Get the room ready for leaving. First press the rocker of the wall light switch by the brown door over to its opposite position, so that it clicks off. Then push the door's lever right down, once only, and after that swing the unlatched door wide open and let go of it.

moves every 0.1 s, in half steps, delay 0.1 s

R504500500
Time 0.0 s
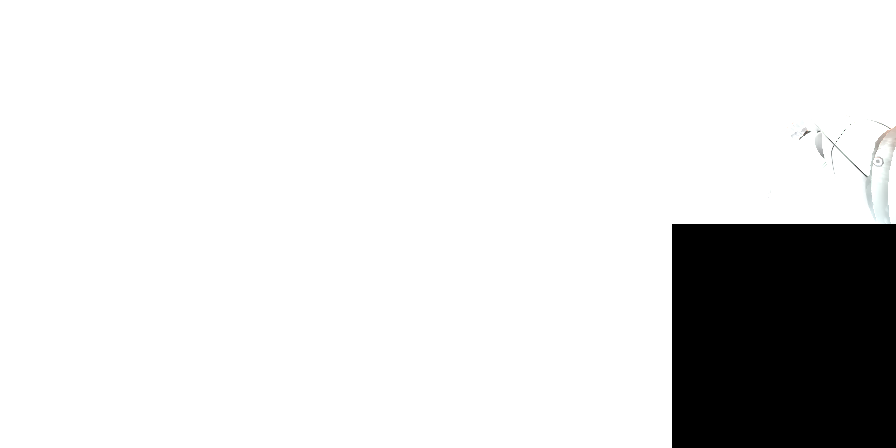C511 R438523542500600500430500572096t515488623i521606624m504606625r487607622e485485524

Rt507504501i500503499m500501500
Rt537527501i501509496m500509499r500504499
Rt557557487i503525486m500522495r499513495
Rt549581466i505530479m500538483r497528485
Rt509586453i504527478m500534480r496530480
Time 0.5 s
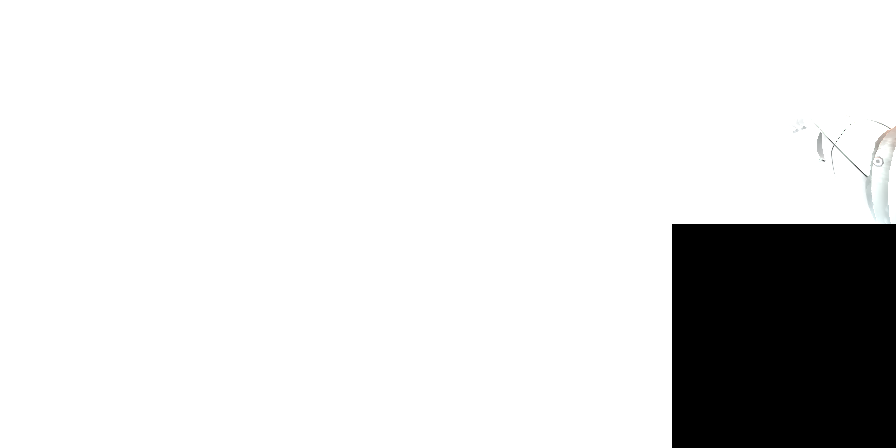C511 R438523542500600500430500572072t575542611i524628612m504631619r486622616e485485524

Rt485559465i503515485m501521484
Rt479529484i501505495m501508492r498509492
Rt488509497i501503497m500501499
Rt496496507i501494505m500470519r500488510
Rt491489513i502482514m500415516r503439521
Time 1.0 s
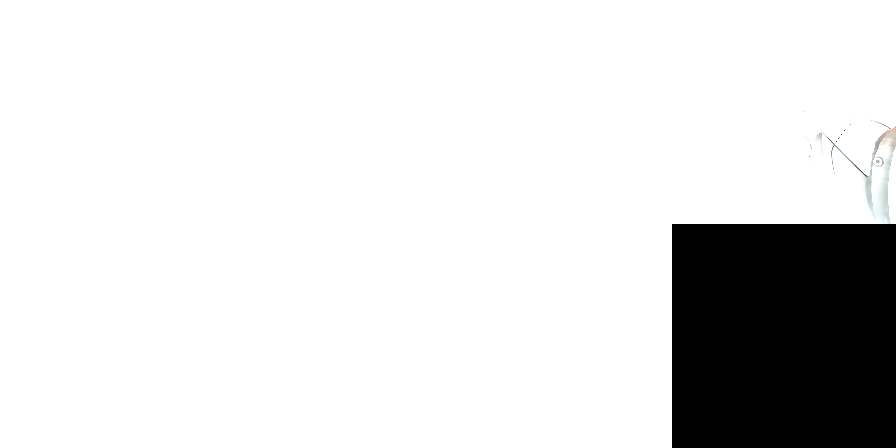C511 R438523542500600500430500572029t559601577i527640602m504650605r483642600e486485524

Rt484483515i502475517m501395473r506402492
Rt476483512i502482511m501427444r506416449
Rt482489506i501489505r503460440
Rt491494501i500494503
Rm500500493
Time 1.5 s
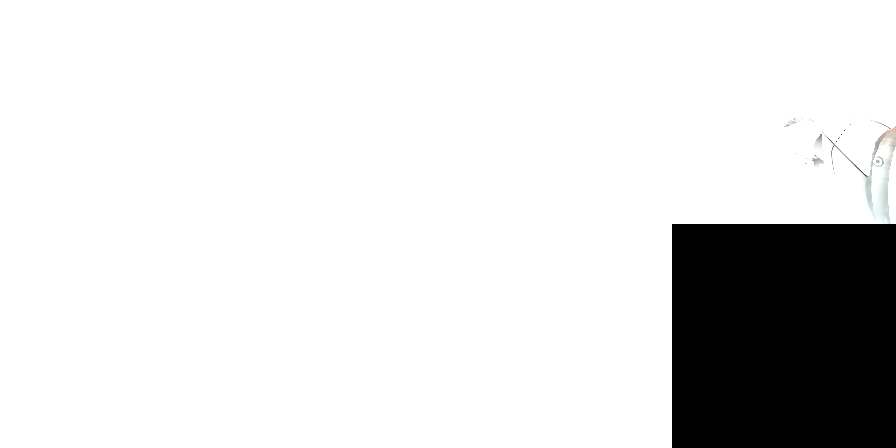C511 R438523542500600500430500572000t533580595i529612620m505539570r490537561e486485524

Rt500498500m500501494
R512502511502498501500i500499500
R527502534502496501500t500499500
R546504561502494504500
R563506584504492505500
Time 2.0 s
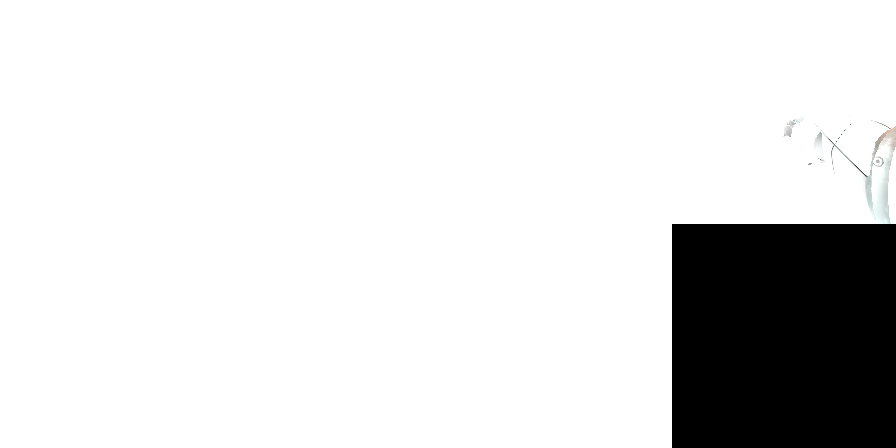C511 R440523545500600500429500571000t533578595i529610621m505540564r490537559e487485526

R576508601506490506500
R584510612508488507500
R589510619508488507500
R591510623509488508500
R592510626508488509500
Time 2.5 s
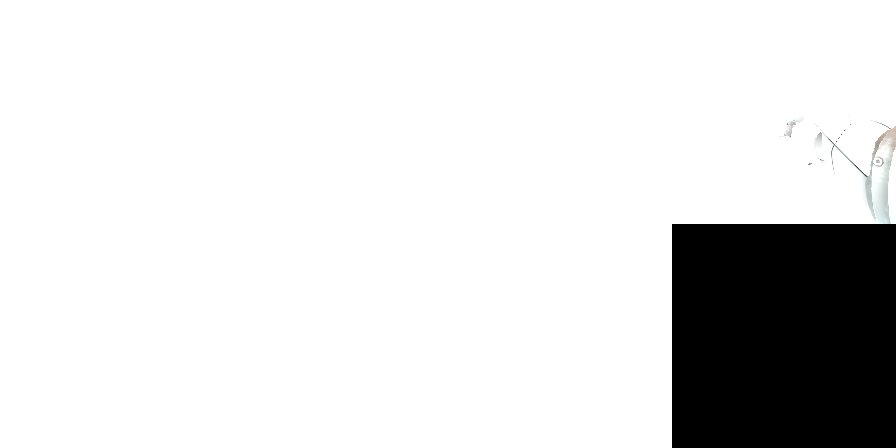C511 R456524568495600504424493565000t533578594i529610621m505540564r490537559e507490547

R594512627510490510500
R594510627509490512500
R593512624509492512500
R593512624509492512500
R593512624509492512500
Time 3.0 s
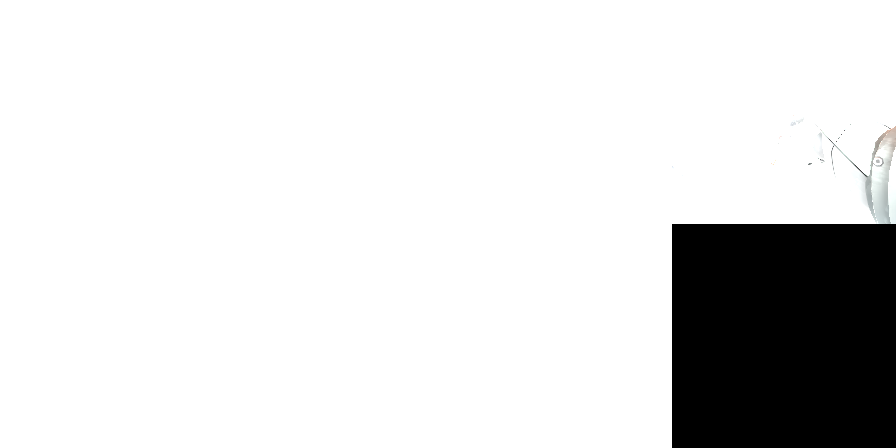C511 R473527593487599509421484559000t533578594i529610621m505540564r490537559e528496568

R593512624509492512500
R593512624509494512500
R595512625511494513500
R595512625511496513500
R595512625510496515500
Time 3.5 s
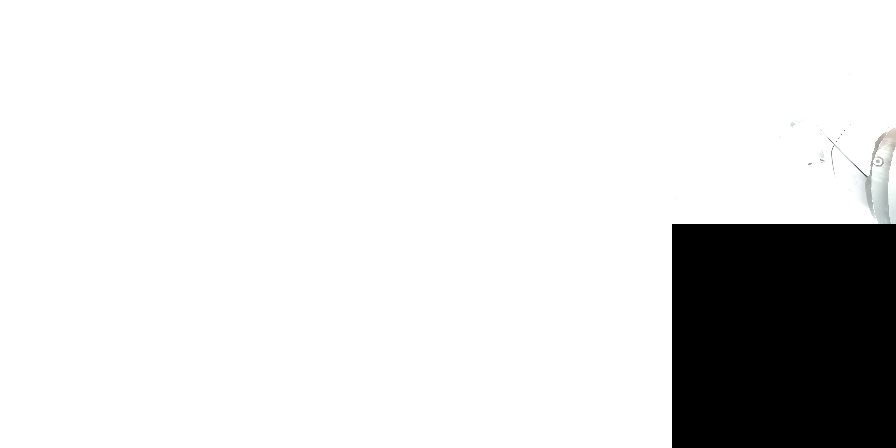C511 R491529618478597514420474554000t533578594i529610621m505540564r490537559e548503587

R593512624510496515500
R593512624510496515500
R593512624510498515500
R593512624508498514500
R595512625508498514500
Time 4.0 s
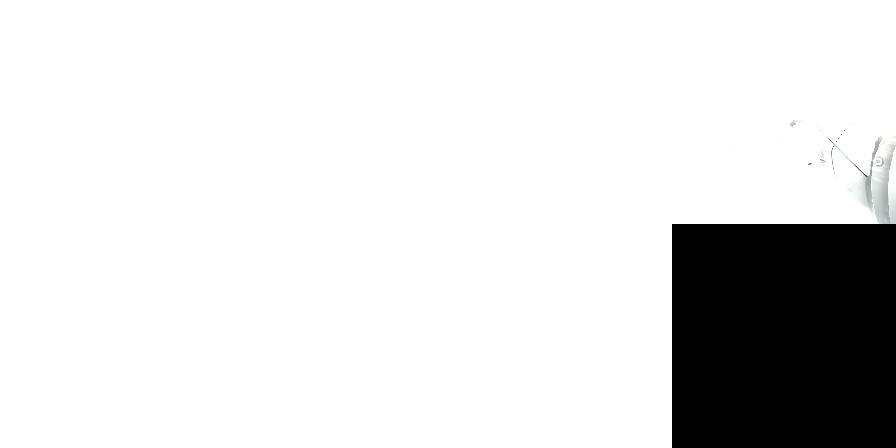C511 R508531643468593519421463549000t533578594i529610621m505540564r490537559e566510606

R595512625508498514500
R595514625510500515500
R594514622511500513500
R592514621509500512500
R590512618510500510500
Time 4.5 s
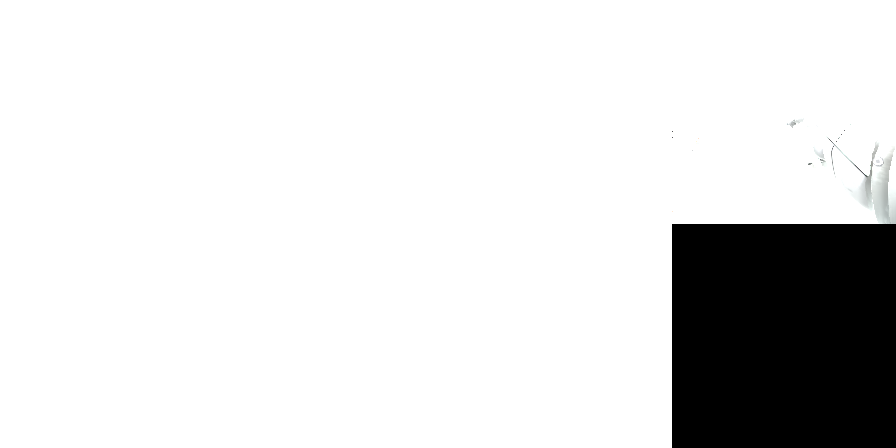C511 R525534668459588523425453546000t533578594i529610621m505540564r490537559e583516625

R585512613508500509500
R576510601508500509500
R566508586507500508500
R550506563
R530504536502500504500
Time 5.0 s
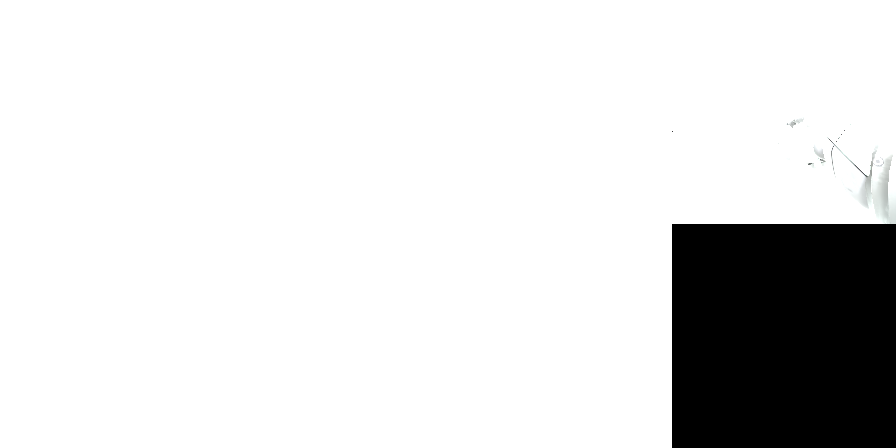C511 R539535687454584527428446543000t533578594i529610621m505540564r490537559e596520641

hold
hold
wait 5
R503500495
hold
hold
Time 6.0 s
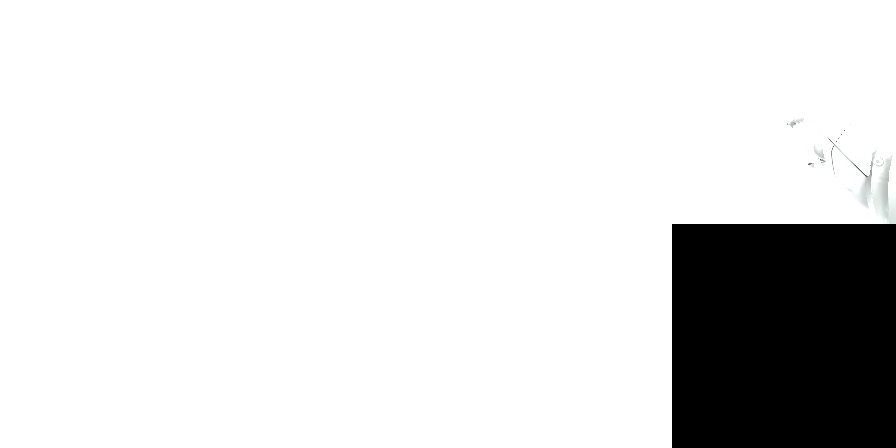C511 R541536689453584528428446543000t533578594i529610621m505540564r490537559e597521642

hold
R501500498
R495510502502502504500
R483524506507502508500
R464548514512506516500
R446568522517508523500
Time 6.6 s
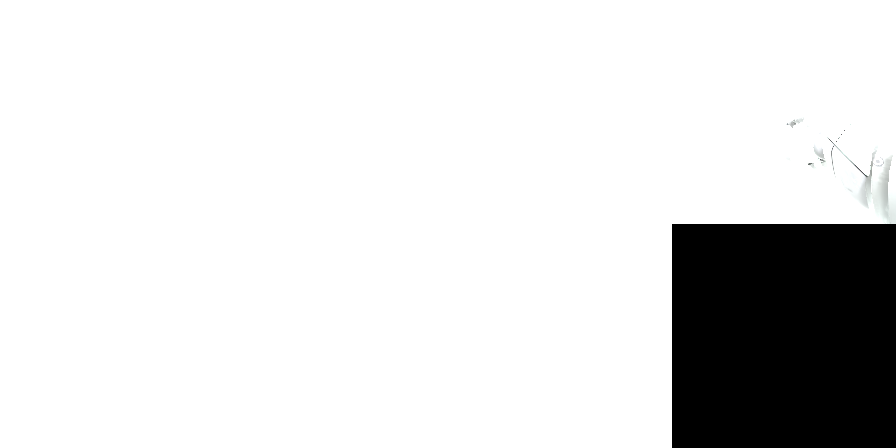C511 R538539690450581530430442542000t533578594i529610621m505540564r490537559e596525642

R430586530518510529500
R421590534519510531500
R424582537516510528500
R432568539513510521500
R443548539511506513500
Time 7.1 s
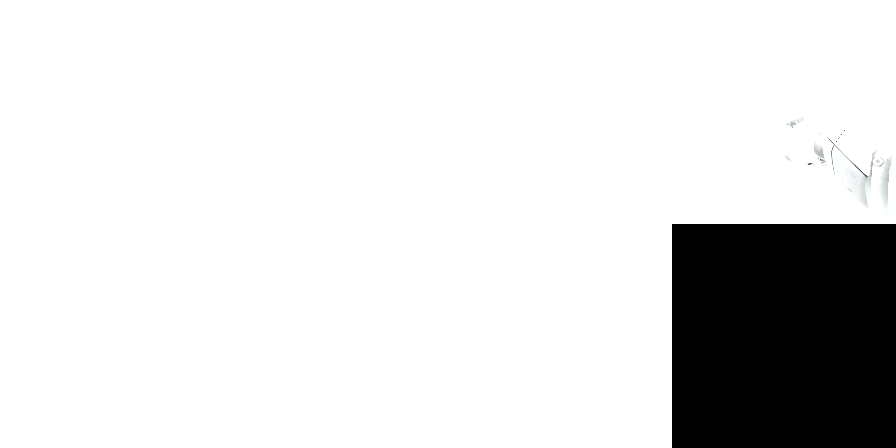C511 R524554698439567542445426539000t533578594i529610621m505540564r490537559e585547643

R453530538
R462516534502502504500
R473508528
R479502520
R486500513
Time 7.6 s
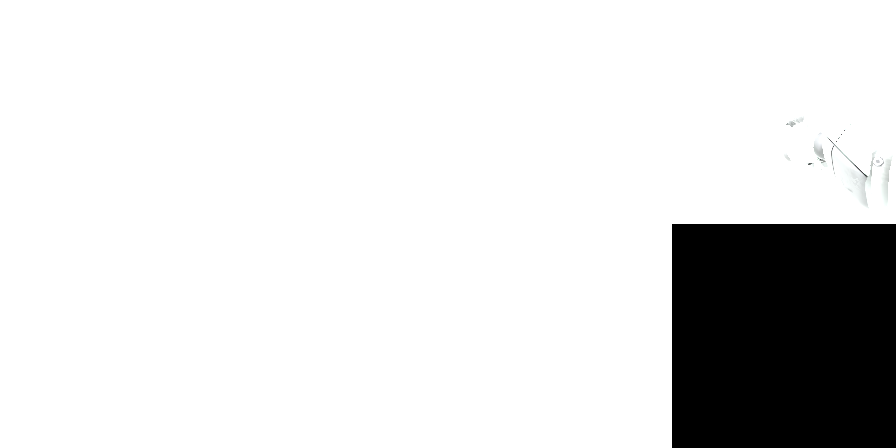C511 R516557704437564545448423537000t533578594i529609622m505540564r490537559e579552649

R491502508
hold
hold
Ri499504499
Ri499505499
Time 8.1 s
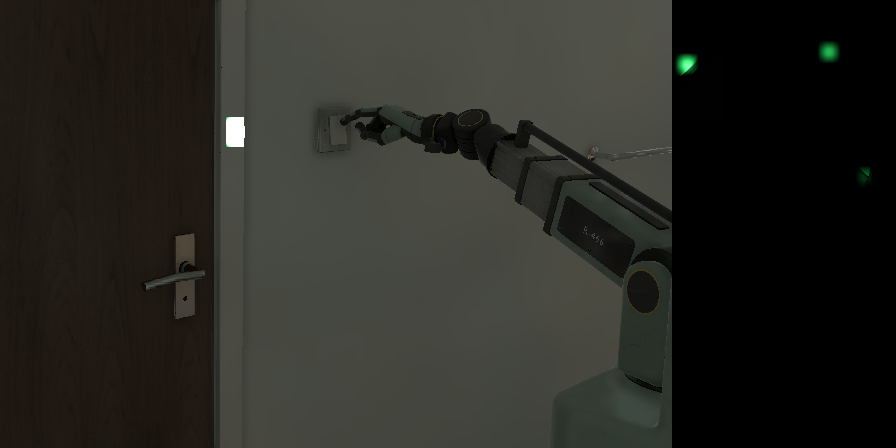C511 R516557705436562545449422536000t533578594i529606622m505540564r490537559e578552649

Ri499506498
R495506504i499507498
R505506496
R514506480i499508497
R511512451495502493500
R504516420495502493500
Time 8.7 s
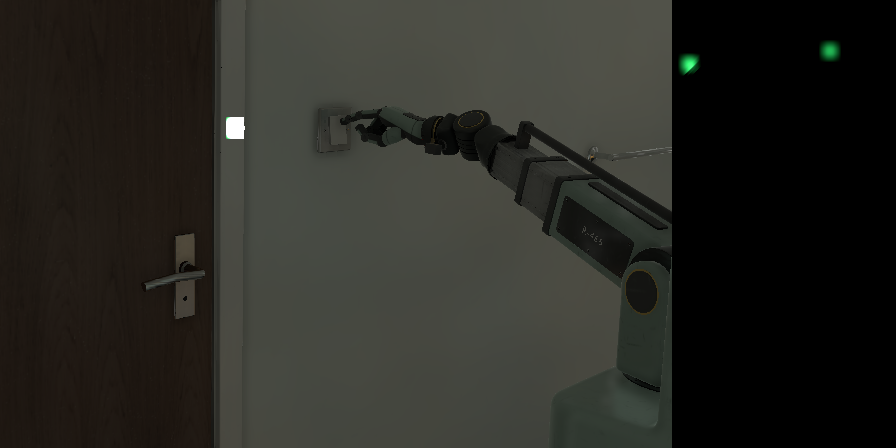C511 R516558703437564545448423537000t533578594i528613620m505540564r490537559e579552647

R487524389493502492500i501498501
R467534376492502491500i501496501
R448540369492502491500
R435544371490502490500
R424546374491500488500
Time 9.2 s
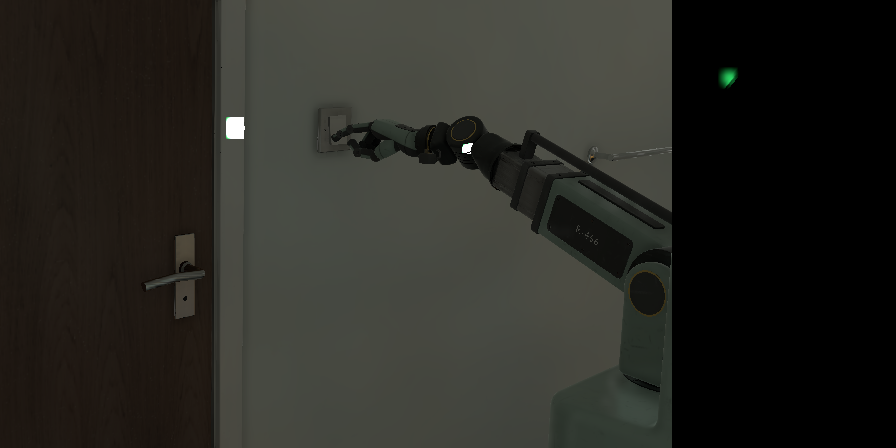C511 R511564683442569543445428542000t533578594i529610621m505540564r490537559e577554631

R415548378491500488500
R409550381492500486500
R404550386492502486500
R402550389492502486500
R398550392493502489500
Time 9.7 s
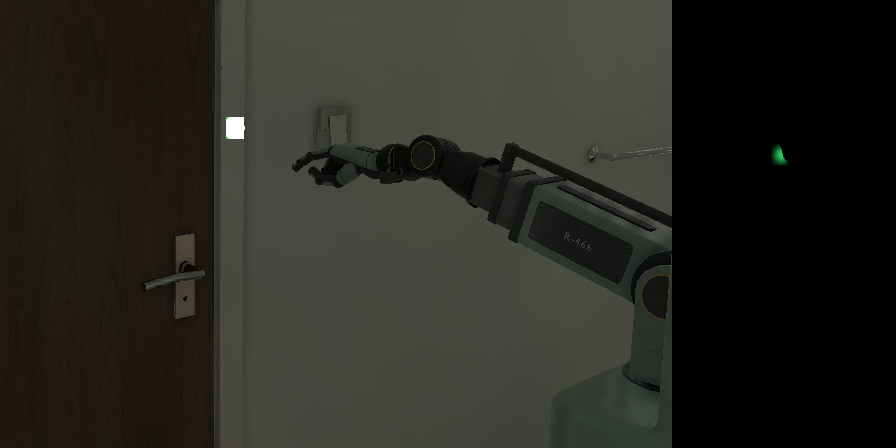C511 R492575657449577539439436547000t533578594i529610621m505540564r490537559e560559609

R394550394493504489500
R391550397493504489500
R388550402493506489500
R384552404493508492500
R380552411493510492500
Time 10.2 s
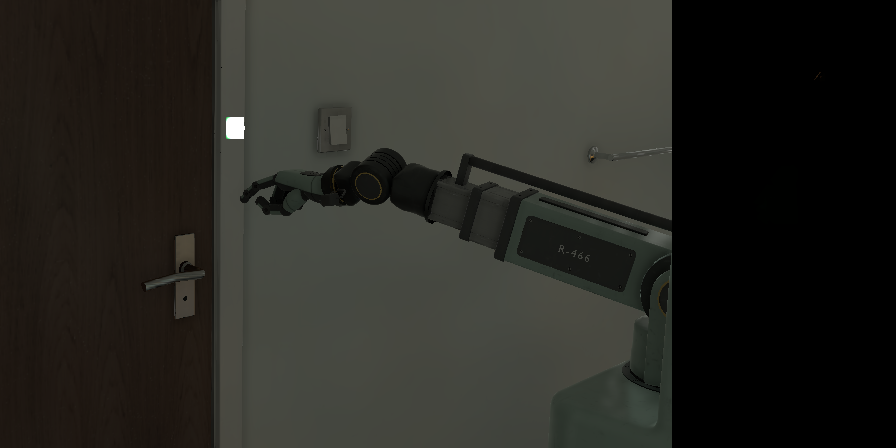C511 R473584640456582536436443551000t533578594i529610621m505540564r490537559e544562597

R376552418494512494500
R372552425496512495500
R373552432495512497500
R380550444497512498500
R394544456497510498500
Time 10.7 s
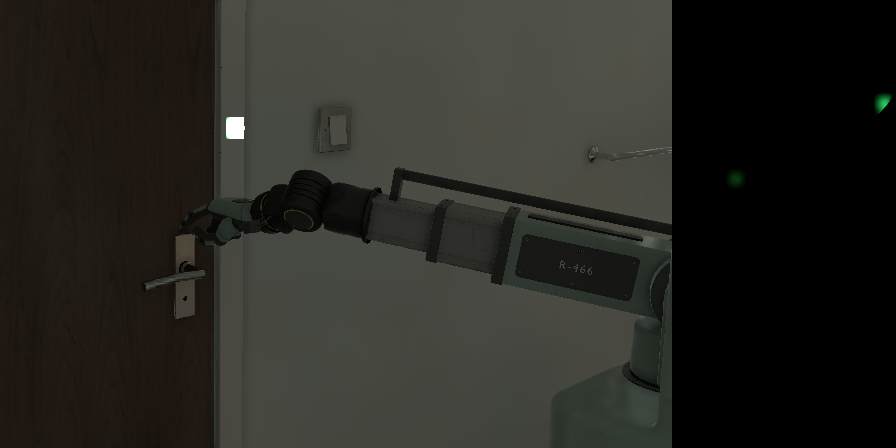C511 R447595624463585537439448559000t533578594i529610621m505540564r490537559e513568582

R426530472
R461518485
hold
hold
hold
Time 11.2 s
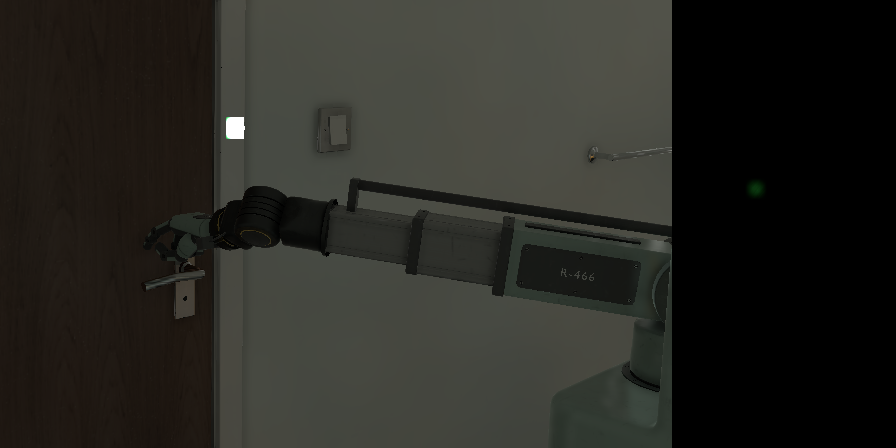C511 R437599621464586537440449561000t533578594i529610621m505540564r490537559e503571579

hold
R501500498t504502500i500506498m500499505r500500501
Rt514509497i499515493m500504534r500498518
Rt520516491i498526483m499545561r498522553
Rt517520483i498525480m499604537r494577555
Rt509517481m499606500r492608515
Rt501511487i500508492r495582484
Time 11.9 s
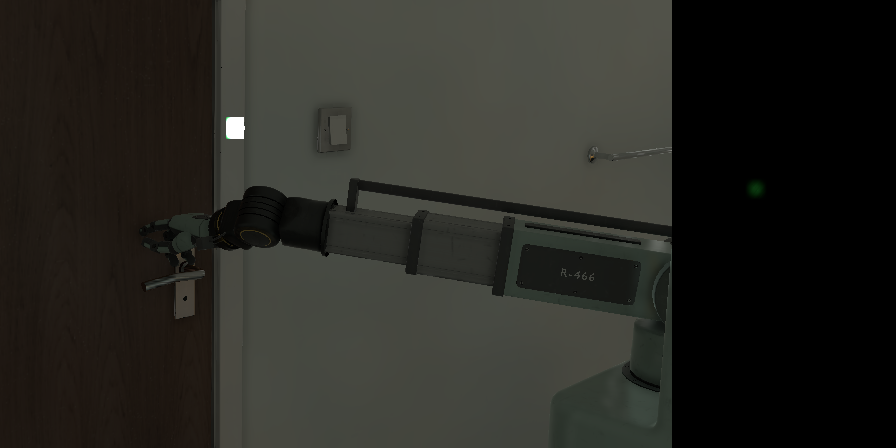C511 R437599621464586537440449561015t556596583i527639602m504614626r486585623e503571579

Rt500505493m500515489r499525487
Rt501502497i499492506m500503496r500502498
Rt504498501i497470516m500484506r501491506
Rt505495505i497450511m501460507r502470510
Rt504494506i498454500m501449500r503451505
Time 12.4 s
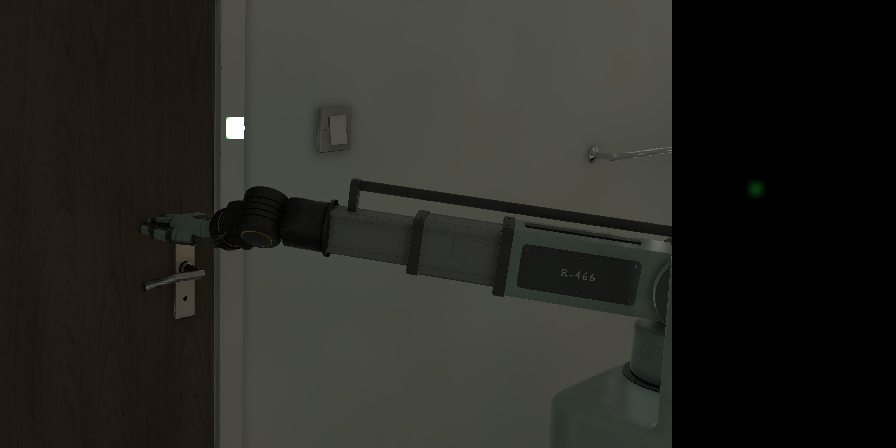C511 R437599621464586537440448561009t558603574i525621611m504632616r483632608e503571579

Rt505495504i499469492m500461492r503454495
Rt504496502i499487494r501475493
Rm500494497
Rr500497498
R501502498
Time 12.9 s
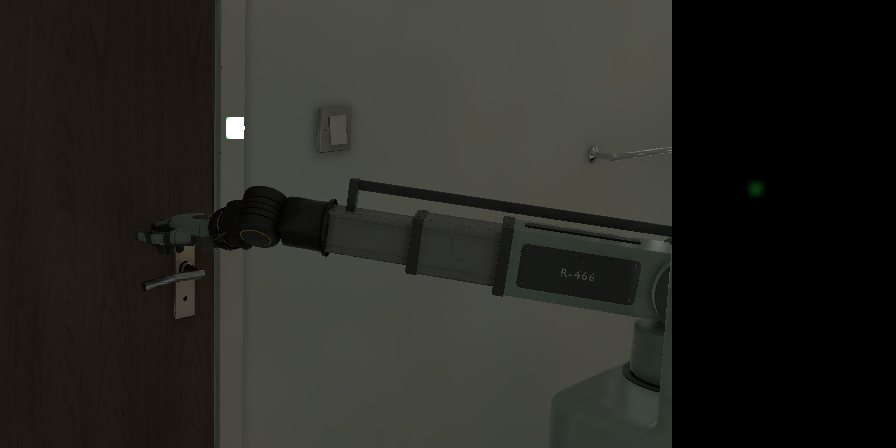C511 R437599621464586537440449561000t564596579i523580605m505584611r486580608e503571579

R496508502
R491520508
R483536518
R477552524
R478564522
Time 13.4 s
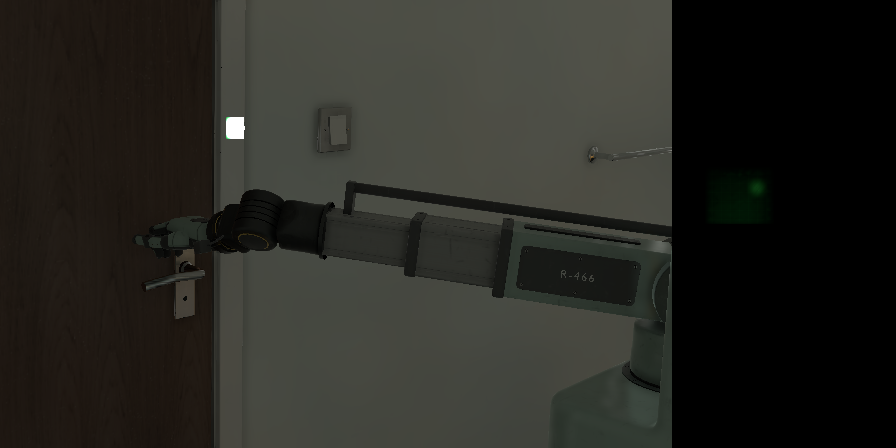C511 R436602623464586537440449561000t564596579i523580605m505584611r487578606e501574581

R484570516
R493574508
R501570503504500498500
R508564502509500492500
R513556505517500482500
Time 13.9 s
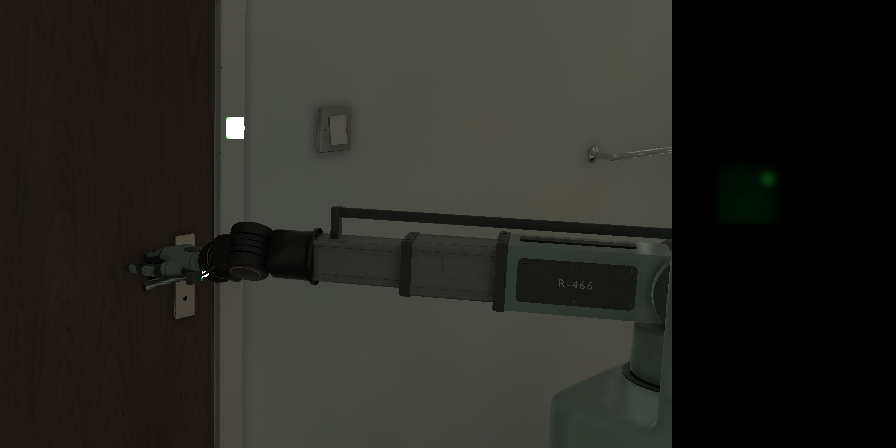C511 R433615626464586537440448561000t564596579i523580605m505584611r487578606e498583583

R517550510524500474500
R522548515529500468500
R523548520533502466500t498500502
R525544521534502464500t497500503
R527542525534502464500
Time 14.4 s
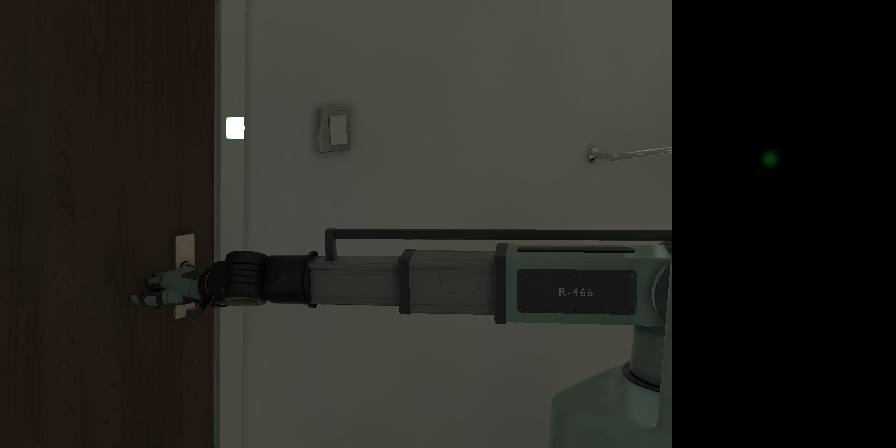C511 R436625628479583552431450552000t567595578i523580605m505584611r487579606e497593581

R531540527534502464500t496500503
R533536530534502464500t495501502
R535536531533502466500t495501502r500497499
R532532529527502472500
R526528524519502479500t495502501r501496500
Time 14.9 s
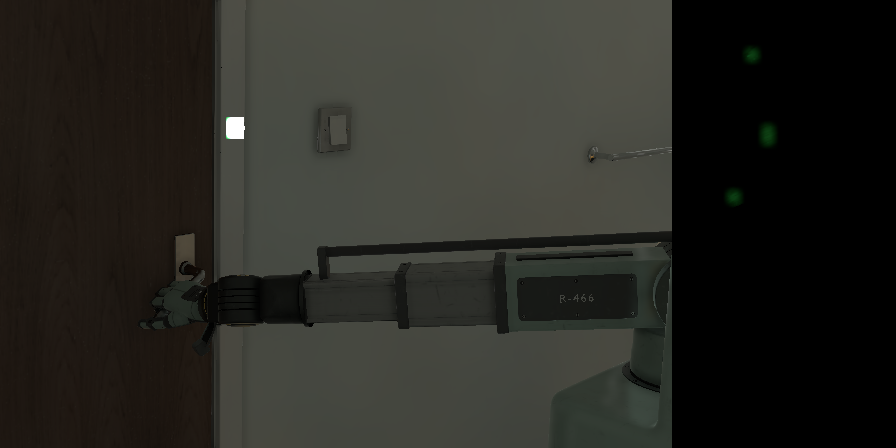C511 R442630633497571571419457540000t565595580i523580605m505584611r486581605e495600580

R520522518512502486500r501495500
hold
Rr501494501
Rt494502501r501494501
Rt493502501r501493501
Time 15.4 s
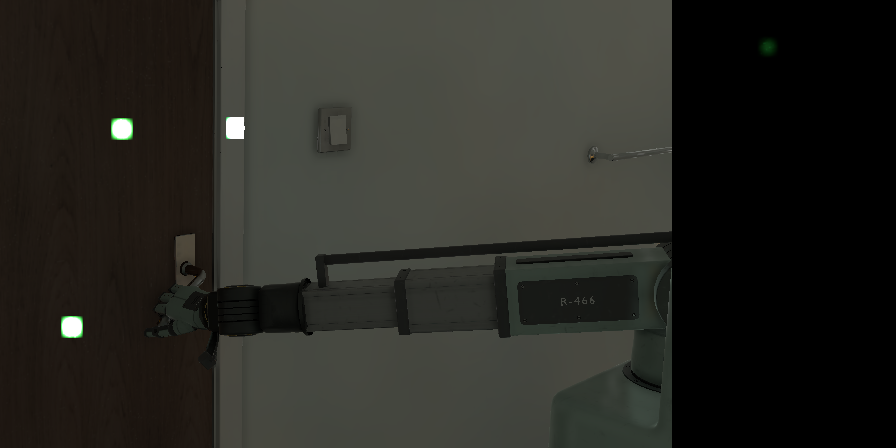C511 R444630634502565576416460537000t565595580i523582605m505585611r486580606e495601580

Ri501498500r502493500
R514520512m500498500r502493500
R521520503t493502501i501497500r502493500
R532520488496508502500r501493500
R541514461490510510500t493503502r501492500
R545506433480514519500i500498500
R546498411475516527500i499498499
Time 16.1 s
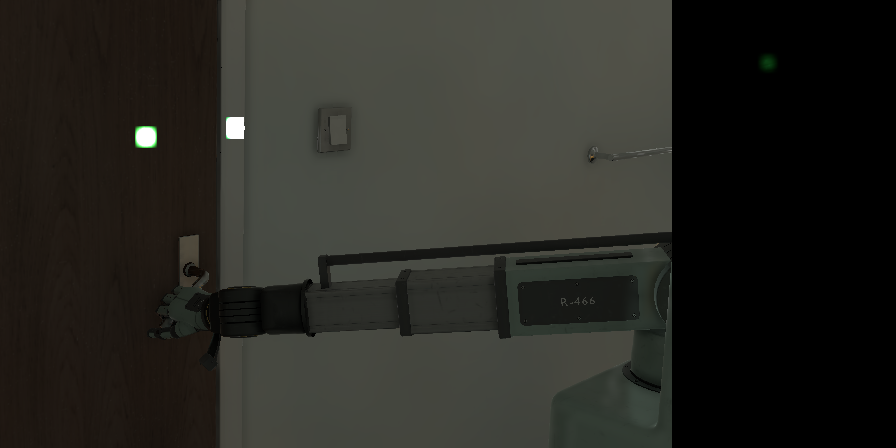C511 R446630631503566575417460539000t565595580i524580605m505584611r487579606e497600577

R546488395472518533500t493504500
R545480385471520534500t495503499i499501500
R544474378472522537500t499501500i500502501m500501500
R541472379472522537500t500499500r500498500
R537470383474522538500t500499501
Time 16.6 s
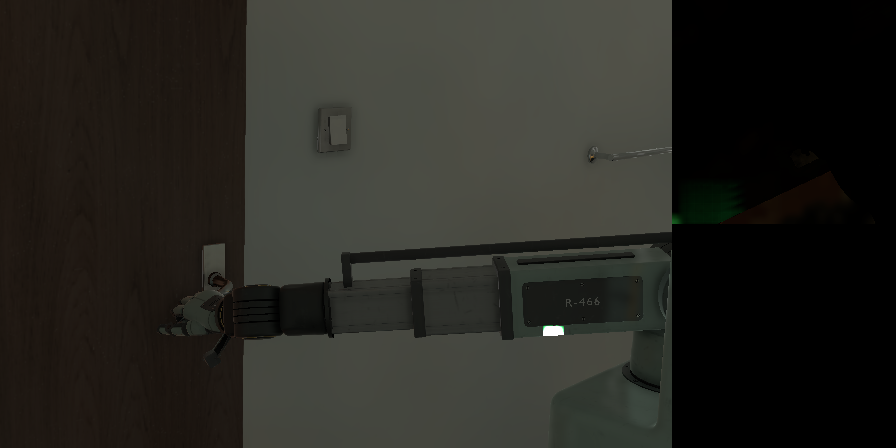C511 R453627609496579562432453556000t563597580i523580605m505584611r488574606e506594558

R532466391474520538500t496501500r500501500
R527464400476520539500t495501501
R523462412477516537500t495499502r500503500
R518462423478514536500t495500501r499503500
R517472438485512526500t499499501r499503500
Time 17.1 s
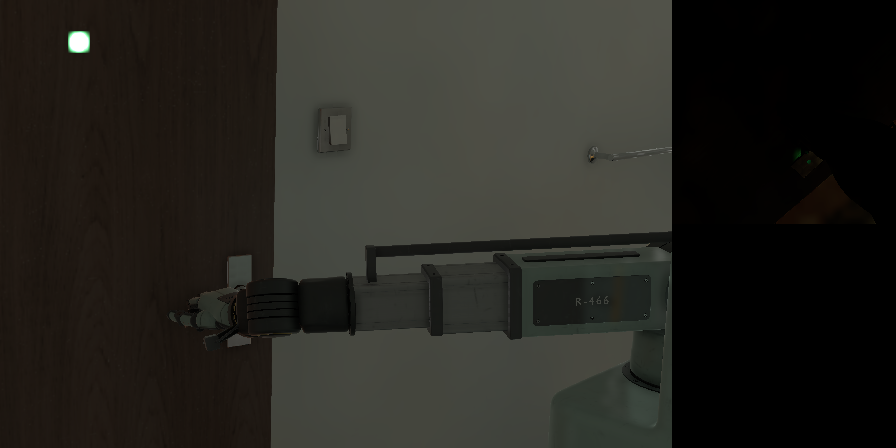C511 R458620589482585550453448571000t561597579i523580605m505584611r487576606e512588543

R515484449491510516500t499499501
R513494461496508507500t500499501
R510498471t503499500
Rt504499500
hold
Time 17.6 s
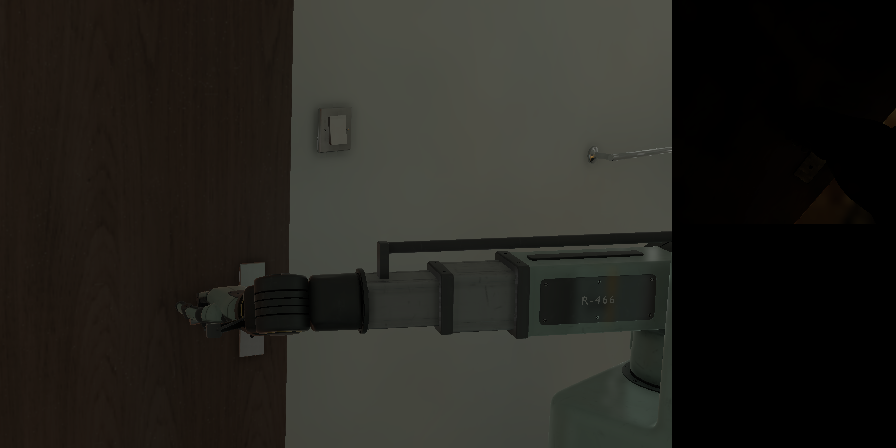C511 R460617580477586546462448577000t562596580i523580605m505584611r487578606e514586537

Rt502500500
hold
hold
hold
hold
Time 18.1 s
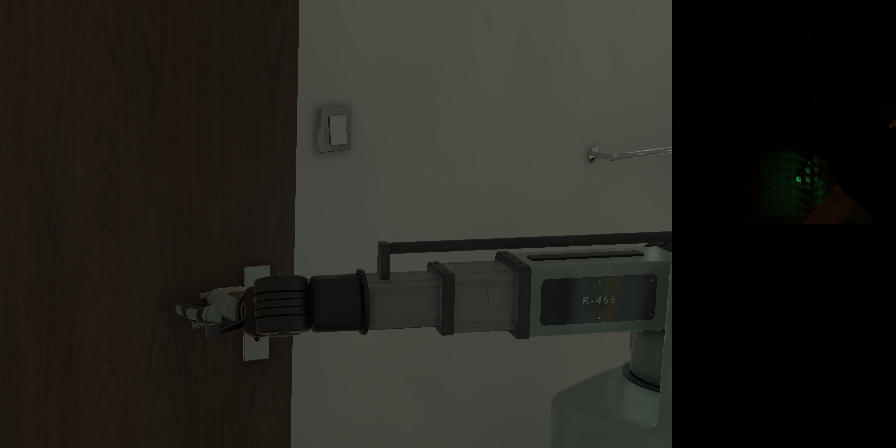C511 R460617579477586546462448577000t565596580i523580605m505584611r487578606e514586537

R503502499
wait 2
R501488503500502500500
R498470503500504500500
R499448502
R505430498497502501500
R527416497491498504500m500501500
R557402498483496509500
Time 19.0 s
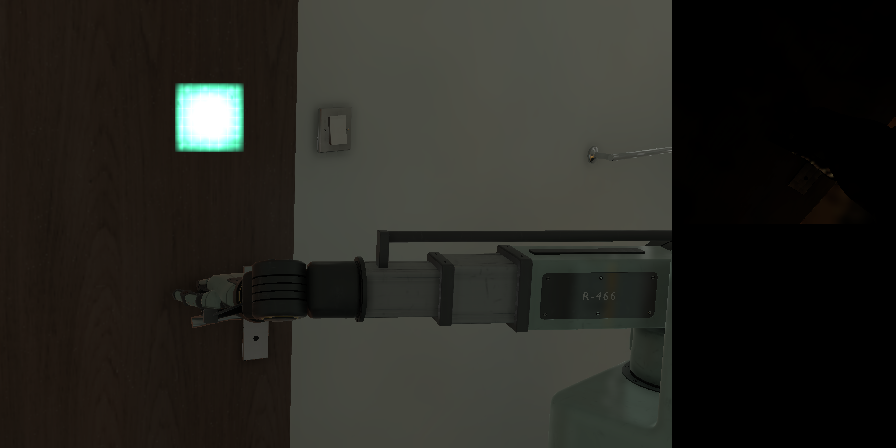C511 R459611580478586546463449577000t565596580i523580605m505584611r487578606e513581537

R589394502472492516500
R612388509465492521500
R626386516457490526500
R633386525454490529500
R632388536450492531500
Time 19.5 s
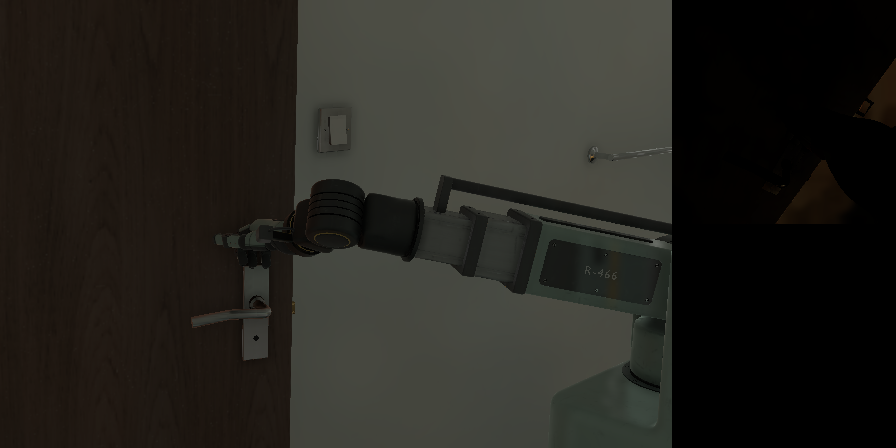C511 R477588581465590526465462585000t565596580i523580605m505584611r487578606e539557546

R627390547450492531500
R609394564449494533500
R589400578448492535500
R558408593448492535500
R531414600450490536500
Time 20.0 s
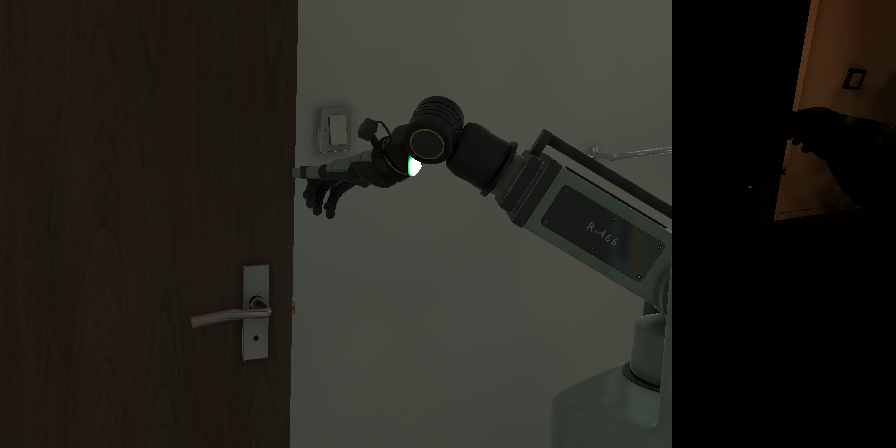C511 R498567591446584492465486593000t565596580i523580605m505584611r487578606e564542566

R502422602451486539500
R480428601452484540500
R458436594451480541500
R443444585451476539500
R431452564451472539500
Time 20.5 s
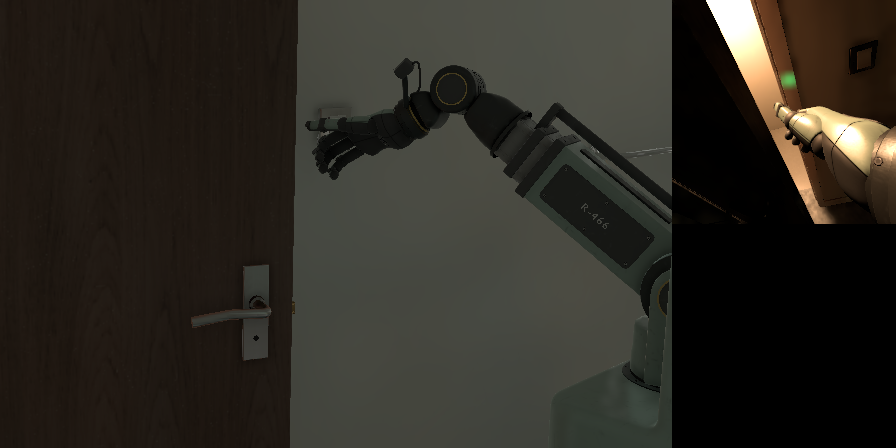C511 R495552610430560461456507590000t565596580i523580605m505584611r487578606e566536593

R422458545452468535500
R421466517453466533500
R425472494458464529500
R436480475463464525500
R450486467469468522500
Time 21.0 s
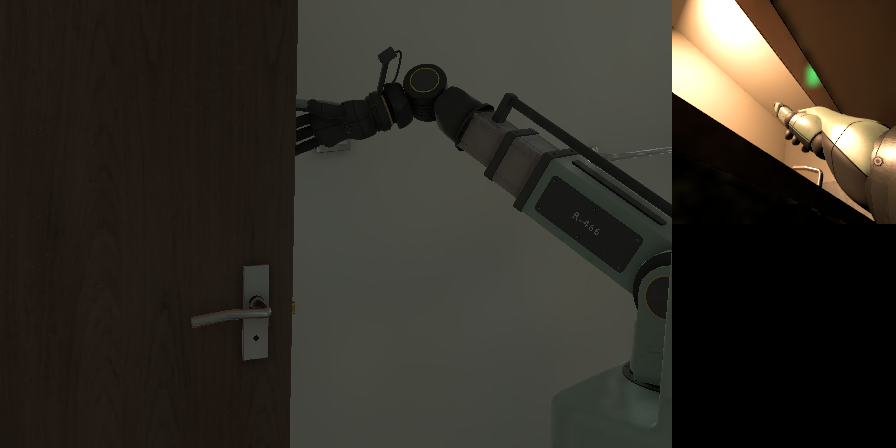C511 R481544615433528431435521573000t565596580i523580605m505584611r487578606e554538612

R468492471480476514500
hold
hold
hold
R502498497
